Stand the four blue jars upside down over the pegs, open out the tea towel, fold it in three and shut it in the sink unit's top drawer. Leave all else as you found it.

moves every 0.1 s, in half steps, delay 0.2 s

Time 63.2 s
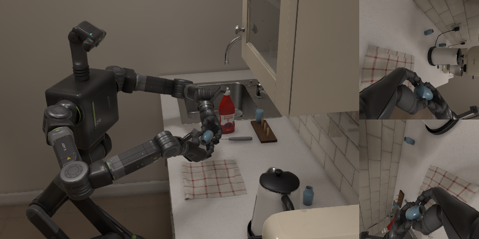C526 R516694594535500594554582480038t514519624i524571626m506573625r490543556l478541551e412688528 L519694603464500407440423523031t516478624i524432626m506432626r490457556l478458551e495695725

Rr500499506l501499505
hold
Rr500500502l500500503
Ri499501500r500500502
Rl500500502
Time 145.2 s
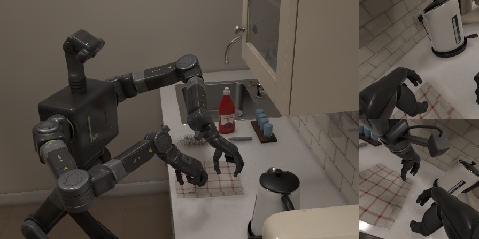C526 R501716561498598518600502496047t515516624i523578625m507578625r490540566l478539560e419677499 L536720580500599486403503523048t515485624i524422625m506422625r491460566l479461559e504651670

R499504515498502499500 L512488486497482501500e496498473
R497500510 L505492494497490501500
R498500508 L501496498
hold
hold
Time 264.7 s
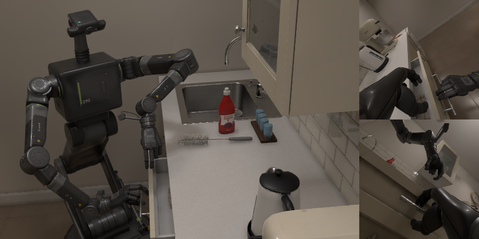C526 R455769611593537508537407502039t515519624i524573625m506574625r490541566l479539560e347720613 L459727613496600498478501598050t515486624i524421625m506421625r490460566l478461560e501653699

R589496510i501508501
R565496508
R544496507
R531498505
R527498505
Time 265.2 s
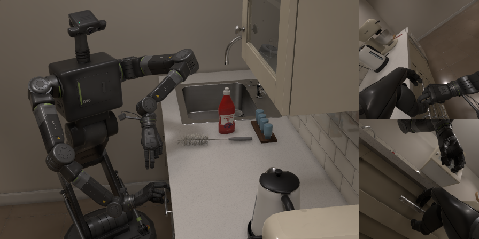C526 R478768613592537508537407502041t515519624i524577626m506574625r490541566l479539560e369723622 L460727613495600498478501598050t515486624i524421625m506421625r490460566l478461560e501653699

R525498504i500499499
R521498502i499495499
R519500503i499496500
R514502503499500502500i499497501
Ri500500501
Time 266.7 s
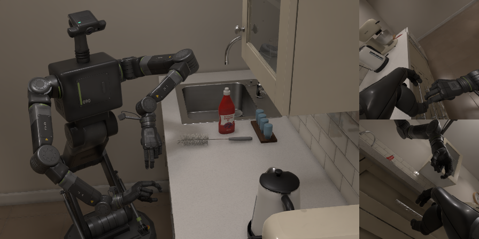C526 R464765612593537507537407503040t515519624i524575626m506575625r490541566l479539560e357720615 L459726613496600498478501598050t515486624i524421625m506421625r490460566l478461560e501653699

hold
hold
hold
hold
hold
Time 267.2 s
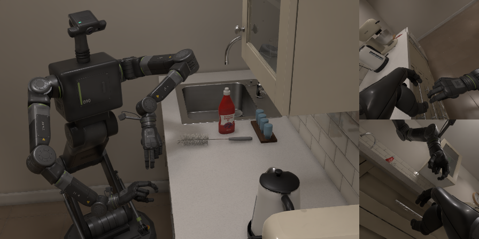C526 R462765611593537508537407503040t515519624i524574626m506575625r490541566l479539560e353719613 L459727613495600498478501598050t515486624i524421625m506421625r490460566l478461560e501653699

R499498502
hold
hold
hold
hold
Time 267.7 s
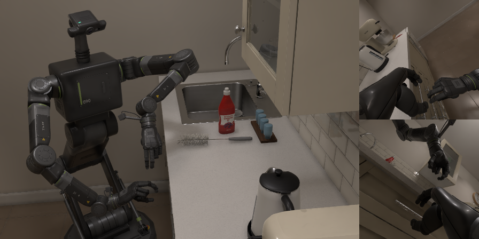C526 R462765611593537508537407503040t515519624i524574626m506575625r490541566l479539560e353719613 L459727613495600498478501598050t515486624i524421625m506421625r490460566l478461560e501653699

done
